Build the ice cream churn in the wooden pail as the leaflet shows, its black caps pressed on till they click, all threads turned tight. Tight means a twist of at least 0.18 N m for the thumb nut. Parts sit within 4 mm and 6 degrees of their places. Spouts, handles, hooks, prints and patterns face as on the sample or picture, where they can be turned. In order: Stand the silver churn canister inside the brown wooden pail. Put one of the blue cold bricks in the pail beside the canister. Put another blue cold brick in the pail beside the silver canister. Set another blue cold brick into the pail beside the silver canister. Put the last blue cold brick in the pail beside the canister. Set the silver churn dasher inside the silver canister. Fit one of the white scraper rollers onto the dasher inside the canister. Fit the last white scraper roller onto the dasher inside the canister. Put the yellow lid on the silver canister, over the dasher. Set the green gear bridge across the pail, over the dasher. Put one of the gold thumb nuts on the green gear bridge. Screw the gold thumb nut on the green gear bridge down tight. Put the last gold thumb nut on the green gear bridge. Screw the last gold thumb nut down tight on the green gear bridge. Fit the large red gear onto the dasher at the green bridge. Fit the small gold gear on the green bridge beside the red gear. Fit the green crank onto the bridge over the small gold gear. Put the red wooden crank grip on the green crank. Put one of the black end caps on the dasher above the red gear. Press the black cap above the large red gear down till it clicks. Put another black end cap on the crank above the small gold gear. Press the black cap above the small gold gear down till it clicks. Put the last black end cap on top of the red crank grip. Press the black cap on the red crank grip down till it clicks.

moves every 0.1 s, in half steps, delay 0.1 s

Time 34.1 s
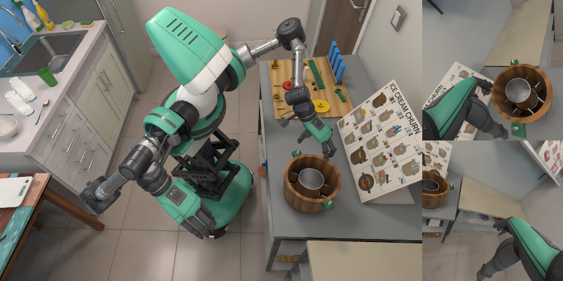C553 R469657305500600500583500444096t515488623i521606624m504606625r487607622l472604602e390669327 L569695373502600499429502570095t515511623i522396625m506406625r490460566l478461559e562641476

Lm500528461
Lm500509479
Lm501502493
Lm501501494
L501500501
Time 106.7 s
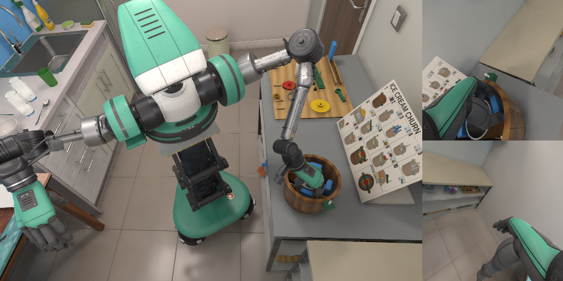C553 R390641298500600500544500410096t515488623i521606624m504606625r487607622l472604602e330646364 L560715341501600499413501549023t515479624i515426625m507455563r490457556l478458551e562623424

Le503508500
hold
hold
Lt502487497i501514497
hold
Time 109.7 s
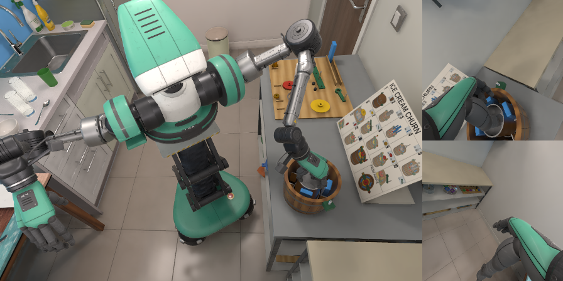C553 R390641298500600500544500410096t515488623i521606624m504606625r487607622l472604602e330646364 L560698341501600499413501549029t515484624i515423625m507457574r490460566l478461559e561620431

B480515537
L503498508 B470521554
B465525563
B464526565
L499498501500500500500 B467524560
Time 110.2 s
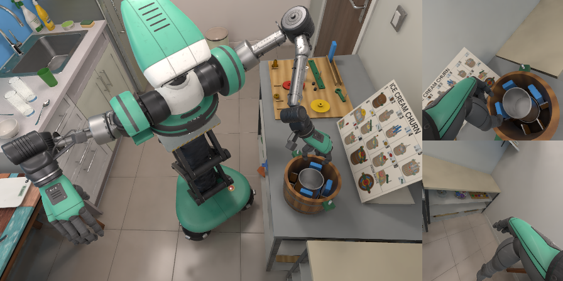C553 R409642304500600500556500417096t515488623i521606624m504606625r487607622l472604602e341646362 L571698370501600499407501537029t515484624i515423625m507457574r490460566l478461559e561619459

L497500494 B473519549
B484512531
B493506515
B496508513
B493518526
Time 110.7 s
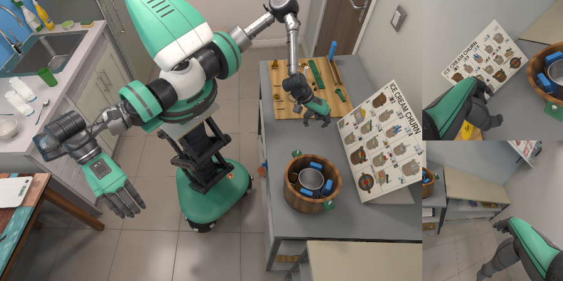C553 R428641315500600499567500426096t515488623i521606624m504606625r487607622l472604602e353646362 L579698404501600499403501523029t515484624i515423625m507457574r490460566l478461559e556620490

B488530542
B483537553
B481541557
B481540556
B484534549
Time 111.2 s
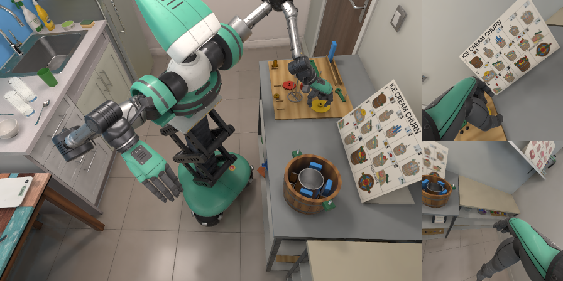C553 R454641327500600500577500436096t515488623i521606624m504606625r487607622l472604602e372646363 L591699437501600500400501509029t515484624i515423625m507457574r490460566l478461559e555619519

B488525538
B494514522
hold
hold
hold
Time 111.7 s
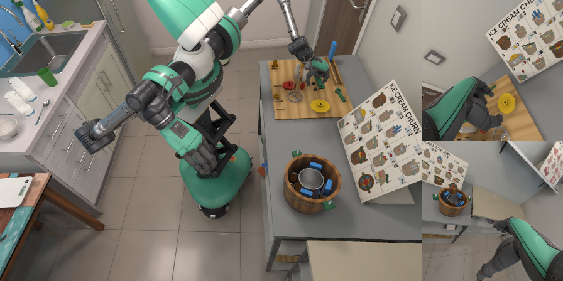C553 R471641341500600499584500445096t515488623i521606624m504606625r487607622l472604602e386646367 L595698465501600499400501498029t515484624i515423625m507457574r490460566l478461559e551620542

hold
hold
hold
hold
hold
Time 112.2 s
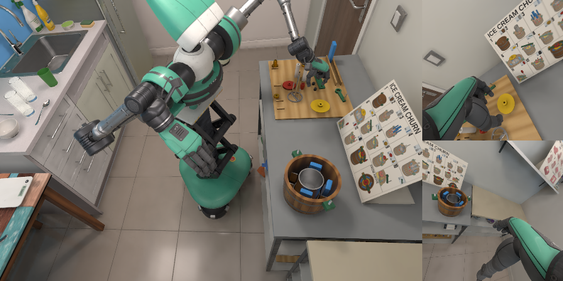C553 R471641340500600500583500445096t515488623i521606624m504606625r487607622l472604602e386646367 L595698464501600500400501498029t515484624i515423625m507457574r490460566l478461559e551619542

hold
L506500511500494500500
L514502528500488500500
L530502555500478500500
L540504576500470500500
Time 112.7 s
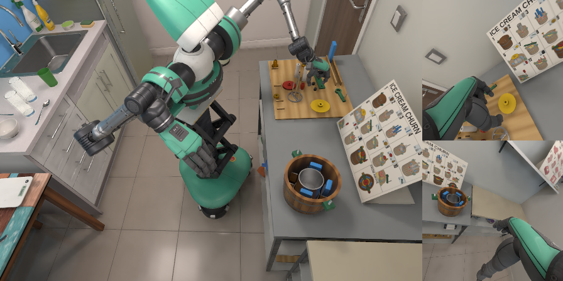C553 R471642339500600500583500445096t515488623i521606624m504606625r487607622l472604602e386646367 L596698466501600500400501494029t515484624i515423625m507457574r490460566l478461559e550620543

L548504589500464500500
L549506593500460500500
L552506593500460500500
L552506593501460499500
L552506593501460499500
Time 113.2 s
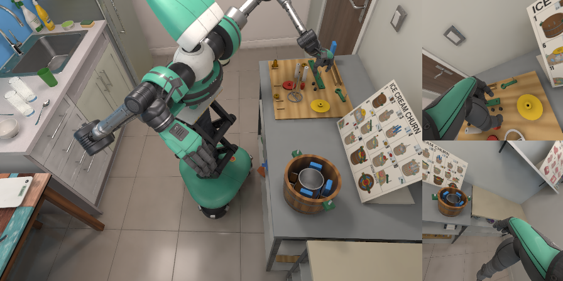C553 R471641340500600500583500445096t515488623i521606624m504606625r487607622l472604602e386646367 L608700487501600500406501465029t515484624i515423625m507457574r490460566l478461559e548626553

L551506594501460499500
L551506594500460500500
L551506594500460500500
L551506594501460501500
L551506594503460500500
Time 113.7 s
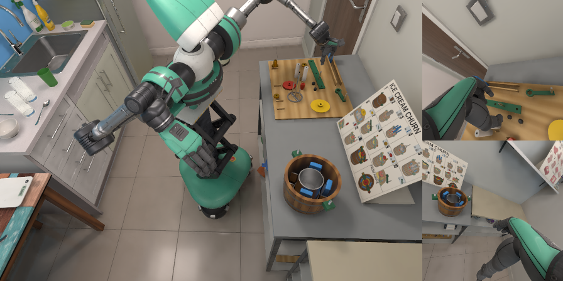C553 R471641340500600500583500445096t515488623i521606624m504606625r487607622l472604602e386646367 L621701511501600500424501435029t515484624i515423625m507457574r490460566l478461559e547631558

L552506593501460499500
L551506591501460499500
L552506593501460499500
L551504594501460499500
L551506594500460500500
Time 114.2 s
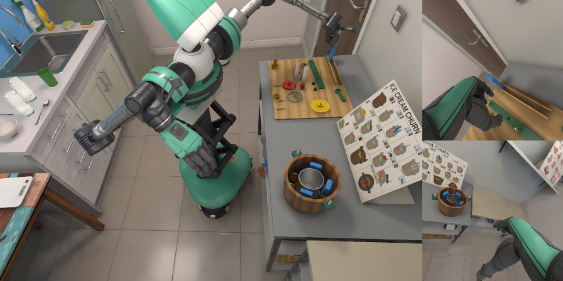C553 R471641340500600500583500445096t515488623i521606624m504606625r487607622l472604602e386646367 L634702534501600500451501413029t515484624i515423625m507457574r490460566l478461559e550633556

L549508593500460500500
L549512590501462499500
L546516581501466499500
L536520563501474499500
L525522544501482499500
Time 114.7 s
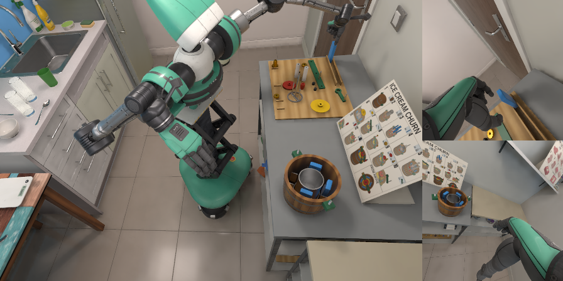C553 R471641340500600500583500445096t515488623i521606624m504606625r487607622l472604602e386646367 L646705557501600500482501402029t515484624i515423625m507457574r490460566l478461559e558638545

L512516522501490499500
L504510510
hold
hold
L499500499
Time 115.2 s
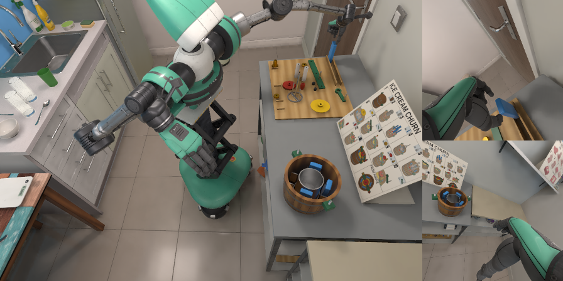C553 R471641340500600500583500445096t515488623i521606624m504606625r487607622l472604602e386646367 L650709563501600501490501400029t515484624i515423625m507457574r490460566l478461559e562645539

hold
hold
hold
L500504503
L500508503
L500516503
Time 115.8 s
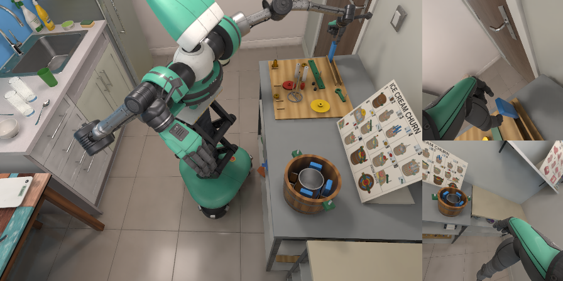C553 R471641340500600500583500445096t515488623i521606624m504606625r487607622l472604602e386646367 L649710563501600501490501400029t515484624i515423625m507457574r490460566l478461559e562645539

L499520501
L500522500
L500520500
L500516500
L500512500
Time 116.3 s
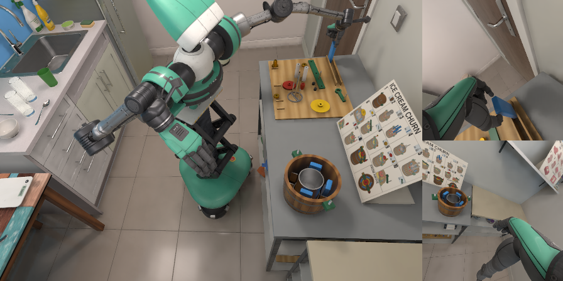C553 R471641340500600500583500445096t515488623i521606624m504606625r487607622l472604602e386646367 L649715563501600501490501400029t515484624i515423625m507457574r490460566l478461559e562647539

L500508500
hold
hold
Lt500497500i501503500
Lt500495500i501505500
Lt500495500i500505500
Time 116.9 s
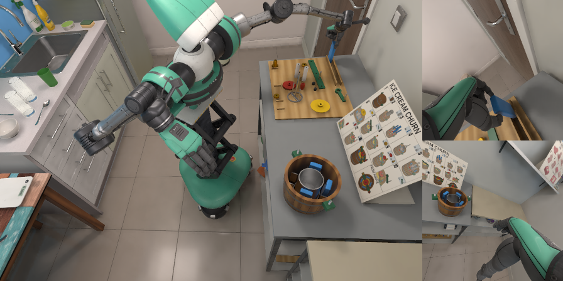C553 R471641340500600500583500445096t515488623i521606624m504606625r487607622l472604602e386646367 L649716563501600501490501400028t515483624i515423625m507457574r490460566l478461559e562648538

Lt500499500i500501500
Lt500496499i500504499l501500500
Lt500491498i501509498m500500497r500500497l501500498
Lt500487498i501513498
Lm500500497l501500497
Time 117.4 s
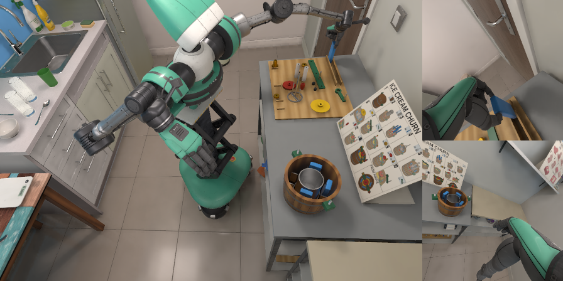C553 R471641340500600500583500445096t515488623i521606624m504606625r487607622l472604602e386646367 L649716563501600501490501400024t515481624i515426625m507457573r490460565l479461559e562648538

Lt501487498m500500497r500500497
Lm500500497l501499498
Li502512498m500500497r500500497l500500498
hold
Lm500500497r500499497l500500498
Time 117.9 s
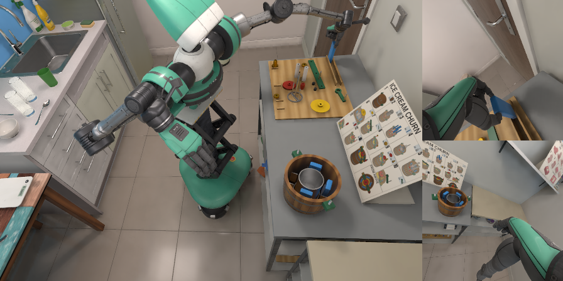C553 R471641340500600500583500445096t515488623i521606624m504606625r487607622l472604602e386646367 L649716563501600501490501400023t515480624i515427625m507457568r490460561l479460555e562648538

hold
L500494500
L500482500m500499498r500499498l500499498
L500462500
L500438500
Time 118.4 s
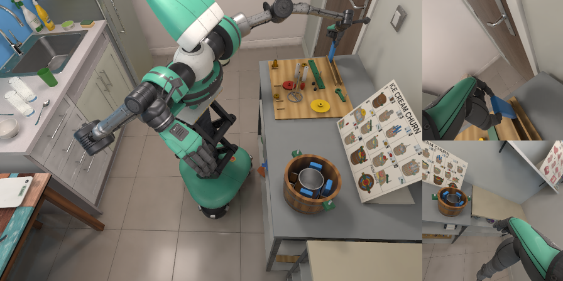C553 R471641340500600500583500445096t515488623i521606624m504606625r487607622l472604602e386646367 L649715563501600501490501400023t515480624i516427625m507456565r490459558l478460553e562647539

L499422499m500499499r500499499l500499499
L499416499
L499426499
L500438500
L500458500
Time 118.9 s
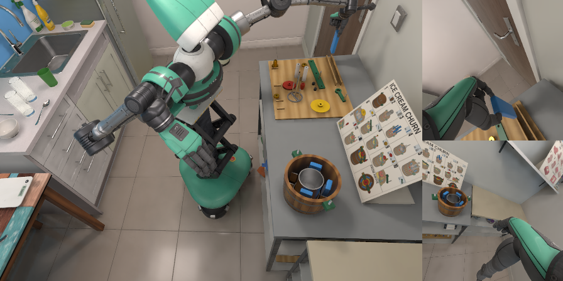C553 R471641340500600500583500445096t515488623i521606624m504606625r487607622l472604602e386646367 L649697563502600501490501400024t515480624i516427625m507455563r490458556l478458551e560640540

L500476500
L500490500
hold
hold
hold
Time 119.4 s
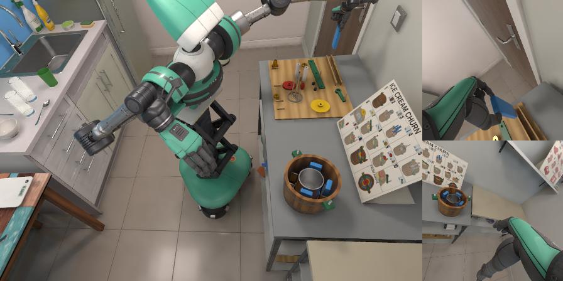C553 R471641340500600500583500445096t515488623i521606624m504606625r487607622l472604602e386646367 L649691563501600501490501400024t515480624i516427625m507455563r490458556l478458551e560638539

B501498501
B504492504
B509482509
L499496496 B515471513
Lt503487498r499499499 B520461517
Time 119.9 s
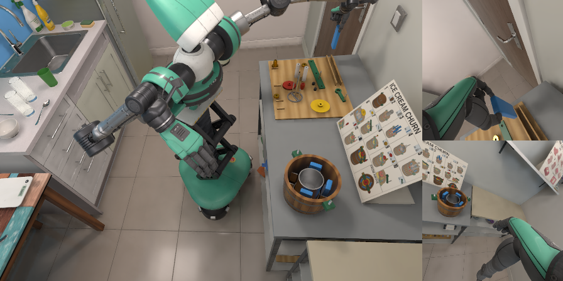C553 R472641338500600499584500446096t515488623i521606624m504606625r487607622l472604602e387646363 L648692563501600501491501400024t515480624i516427625m507455563r490458556l478458551e559638537

B524453521
B527447525
B530442528
B532439529
Lt500487497 B534436530
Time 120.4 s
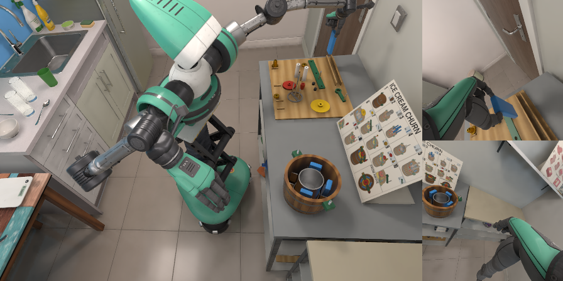C553 R480641312500600500588500452096t515488623i521606624m504606625r487607622l472604602e393646331 L638691550501600501499501400024t517480625i516427625m507455563r489457556l478458551e552638518

B534436530
B533436530
B531440528
B529444526
B526450523
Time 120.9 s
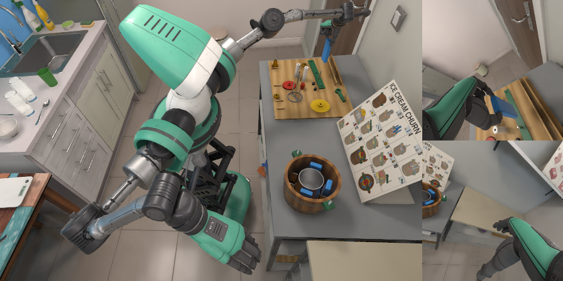C553 R494642279500600500592500462096t515488623i521606624m504606625r487607622l472604602e405646290 L627691532501600502509501400024t516479624i516426625m507455563r489457556l478458551e544638492

B522457520
B517466516
B513475512
B507485507
hold
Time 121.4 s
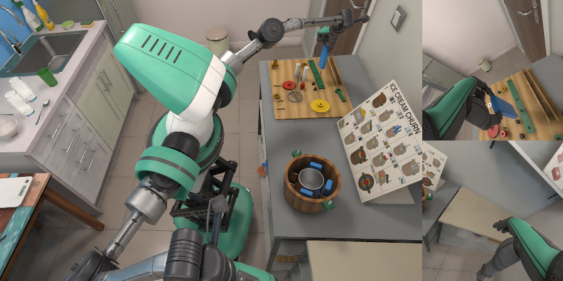C553 R505642259500600500595500468096t515488623i521606624m504606625r487607622l472604602e416646265 L621691520501600502516502401024t516479624i516426625m507455563r489457556l478458551e540638476

Lt500488498i501513497
hold
hold
hold
hold
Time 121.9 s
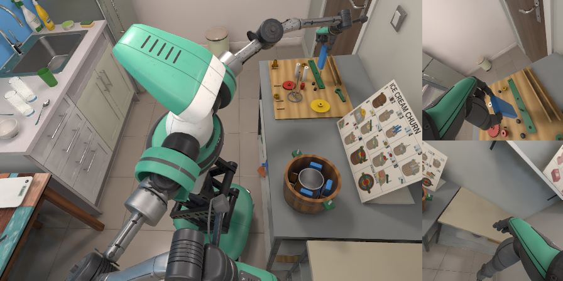C553 R505641259500600499595500468096t515488623i521606624m504606625r487607622l472604602e416646263 L620692521501600501516501401024t516480624i515427625m507455563r489457556l478458551e540638475

hold
hold
hold
hold
L500492500
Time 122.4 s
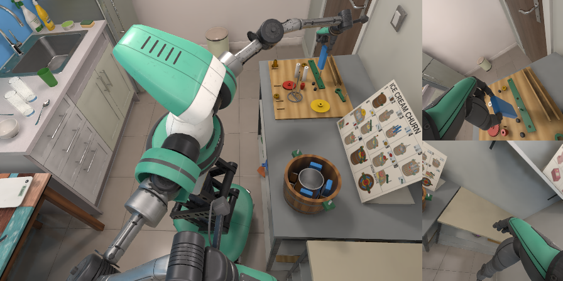C553 R505641259500600500595500468096t515488623i521606624m504606625r487607622l472604602e416646263 L620691520501600501516501401024t516480624i515427625m507455563r489457556l478458551e540638474

L499484499
L499472499
L500464500
L500468500
L500478500
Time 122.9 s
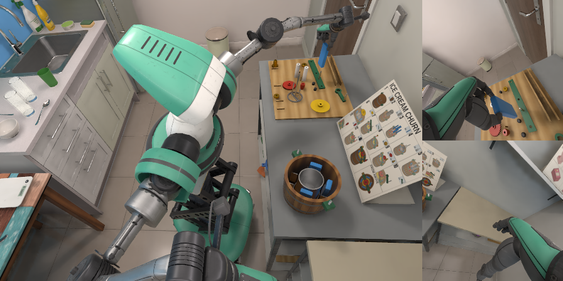C553 R505641259500600500595500468096t515488623i521606624m504606625r487607622l472604602e416646263 L620687520501600501516501401024t516480624i515427625m507455563r489457556l478458551e540637474

L500488500
hold
Lt499487498
hold
hold
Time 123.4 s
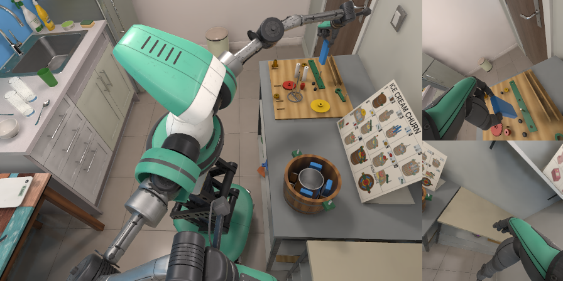C553 R505641259500600500595500468096t515488623i521606624m504606625r487607622l472604602e416646263 L620684520501600501516501401024t516480624i515427625m507455563r489457556l478458551e540636473

L497500492500506500500
L493498482500512500500
L485496466499522501500
L478496454499532501500
L477496444499538501500
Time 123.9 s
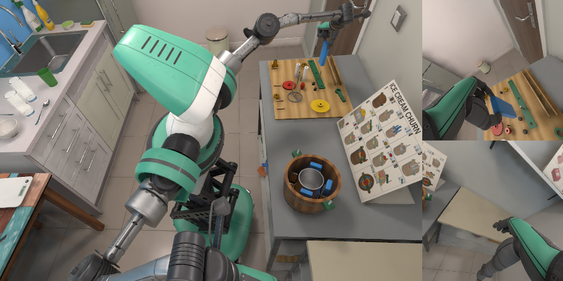C553 R505642259500600500595500468096t515488623i521606624m504606625r487607622l472604602e416646263 L619683517501600501508501400024t514480624i515427625m507455563r489457556l478458551e535633478

L475494439497540500500t502487498
L475494437497542503500
L474496438497542503500
L475496439497542503500
L475494439499542501500
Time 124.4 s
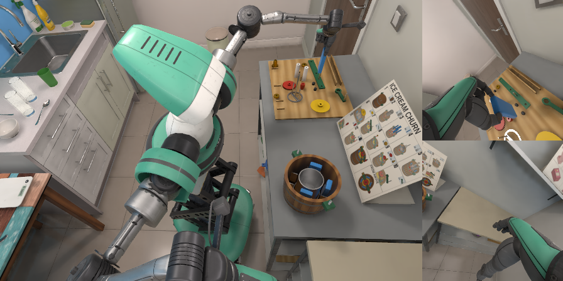C553 R505642259500600500595500468096t515488623i521606624m504606625r487607622l472604602e416646263 L612682502500600501474500403024t515480625i515427625m507455563r489457556l478458551e521632490

L475494439499540501500
L475494439497540503500
L475494439497540503500e473540524
L475494439497542503500e478552523
L474494441499542501500e486554517
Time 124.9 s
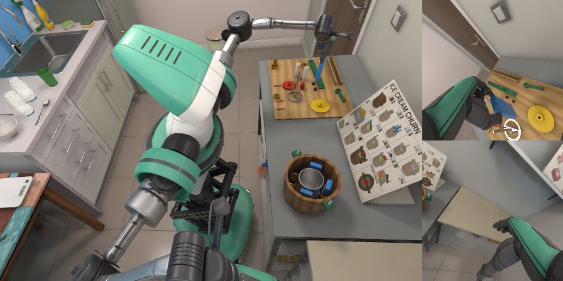C553 R505642259500600500595500468096t515488623i521606624m504606625r487607622l472604602e416646263 L606681487498600500442499418024t515480625i515427625m507455563r489457556l478458551e512640498

L474494438499542501500e483540514
L475494437499542501500
L474492438499540501500
L474492441499540501500
L474492441499540501500
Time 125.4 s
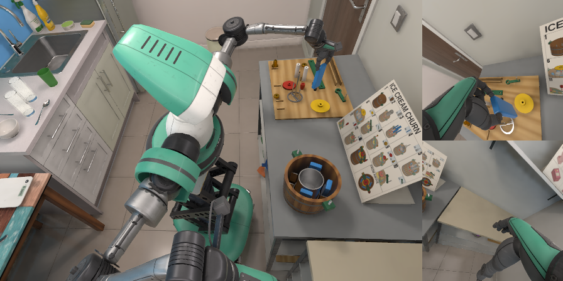C553 R505641259500600500595500468096t515488623i521606624m504606625r487607622l472604602e416646263 L600680472497600500417498444024t515480625i515427625m507455563r489457556l478458551e508645501

L475492439497542503500
L475494439497542503500
L474494441499540501500
L474494441499540501500
L474494441499540501500
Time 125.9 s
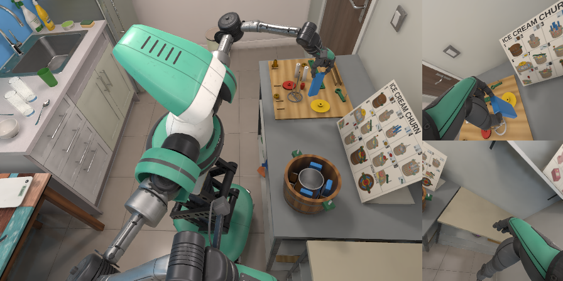C553 R505641259500600500595500468096t515488623i521606624m504606625r487607622l472604602e416646263 L593679457496600501403496476024t515480625i515427625m507455563r489457556l478458551e503641502

L475494439499542501500
L475494439500542503500
L475494439500542503500
L475494439499540501500
L475494445499538501500
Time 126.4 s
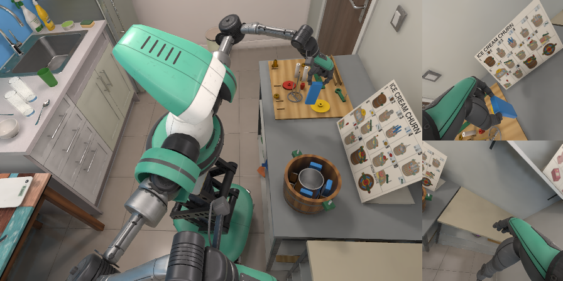C553 R505641259500600500595500468096t515488623i521606624m504606625r487607622l472604602e416646263 L587677442494600503401494512024t515480625i515427625m507455563r489457556l478458551e505644502

L484494465500524500500
L493498485500510500500
hold
hold
hold
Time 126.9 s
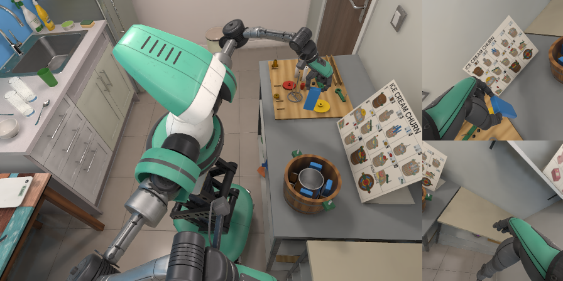C553 R505641258500600500595500468096t515488623i521606624m504606625r487607622l472604602e416646263 L584677434495600504405494530024t515480625i515427625m507455563r489457556l478458551e508649501

L491496477499516501500
L481496454500532503500
L474496438501540501500
L474494438501540501500
L474494438501542501500
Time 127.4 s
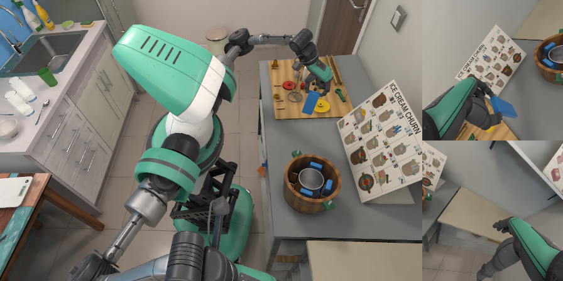C553 R505641259500600500595500468096t515488623i521606624m504606625r487607622l472604602e416646263 L581676427495600505411493545024t515480625i515427625m507455563r489457556l478458551e516661498

L472494440501542501500
L472494440501542501500
L474494438501540501500
L474494438501540501500
L475494439501540501500
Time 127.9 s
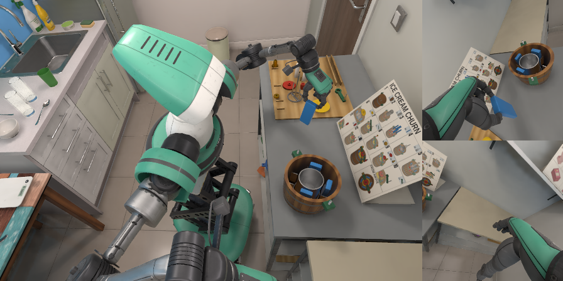C553 R505641259500600500595500468096t515488623i521606624m504606625r487607622l472604602e416646263 L574675412496600508433491573024t515480625i515427625m507455563r489457556l478458551e529672488

L475494439501542501500
L474496438501542501500
L472496440501540501500
L472494440501540501500
L472494440501540501500
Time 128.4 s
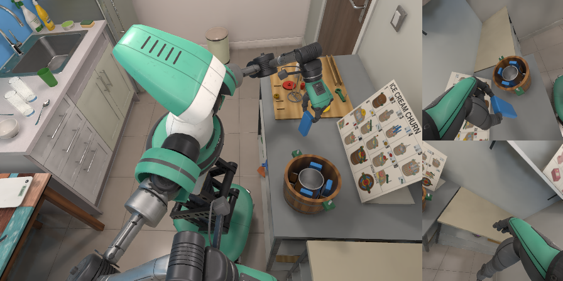C553 R505641258500600500595500468096t515488623i521606624m504606625r487607622l472604602e416646263 L568674396499599511463489592024t515480625i515427625m507455563r489457556l478458551e540676475

L474494438501542501500e531488452
L475494439501540501500e528484454
L474494441501540501500
L472496440501540501500
L472494440500542500500e523488445
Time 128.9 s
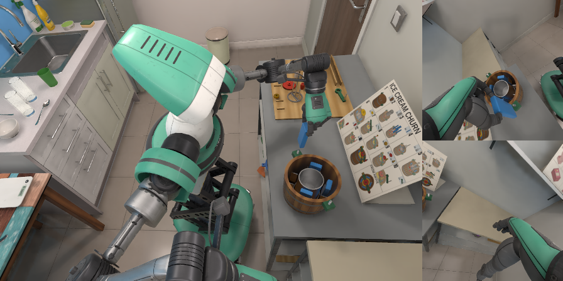C553 R505641259500600500595500468096t515488623i521606624m504606625r487607622l472604602e416646263 L562673381501599513497487599024t515480625i515427625m507455563r489457556l478458551e548674461

L472494440500542500500e522476449
L474494441501540501500e519478446
L475494442501538501500
L475496445501536501500
L480496455500530500500e509484453
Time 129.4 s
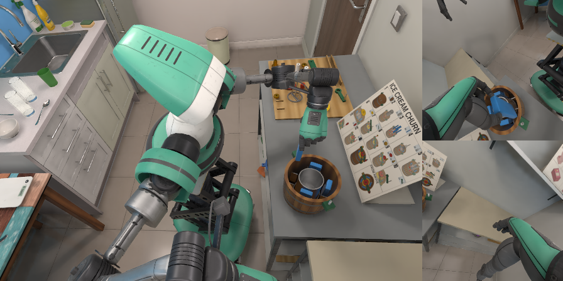C553 R505641258500600500595500468096t515488623i521606624m504606625r487607622l472604602e416646263 L555672366505599513532486594024t515480625i515427625m507455563r489457556l478458551e553670446

L483498466500524500500e507474473
L491496480500514500500e504478487
L496498490500508500500
hold
hold
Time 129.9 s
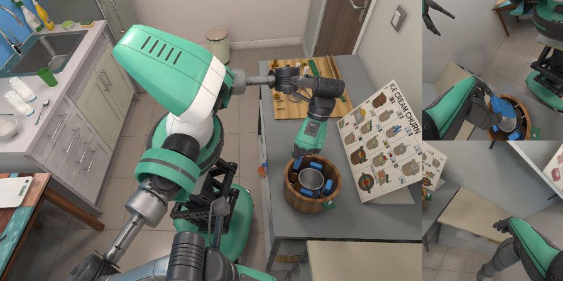C553 R505641258500600500595500468096t515488623i521606624m504606625r487607622l472604602e416646263 L552671358507599513548485586024t515480625i515427625m507455563r489457556l478458551e555666439

hold
L500510500
L500526503
L501550504
L501568504500498500500
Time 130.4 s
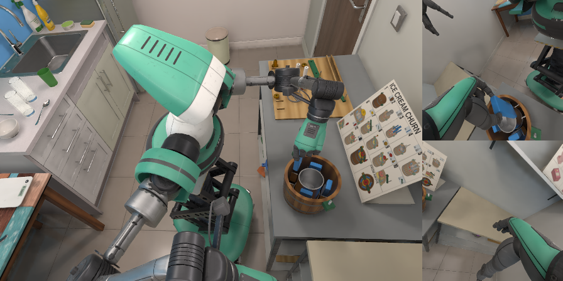C553 R505642258500600500595500468096t515488623i521606624m504606625r487607622l472604602e416646263 L552673358507599512548486586024t515480625i515427625m507455563r489457556l478458551e554667440

L503580503
L501580504499498501500
L503568503
L501550501
L501530501500500500500
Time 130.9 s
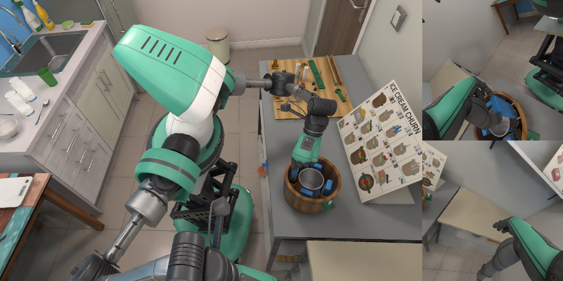C553 R505642258500600500595500468096t515488623i521606624m504606625r487607622l472604602e416646263 L553692359507599512547486587024t515480625i515427625m507455563r489457556l478458551e551677445

L500516503
hold
L500500500
hold
hold
hold
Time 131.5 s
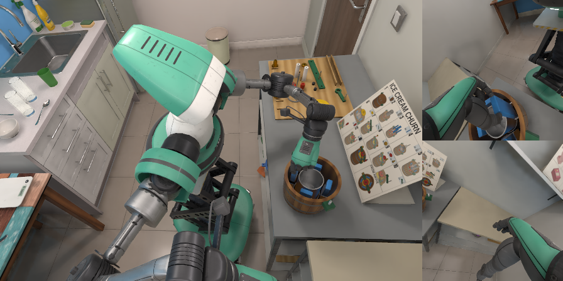C553 R505642258500600500595500468096t515488623i521606624m504606625r487607622l472604602e416646263 L553696359507599512547486587024t515480625i515427625m507455563r489457556l478458551e551679446

L500500500500498500500
L500506497503494500500
L500510497503494500500
L500512497
L500510500
L499506499497500500500
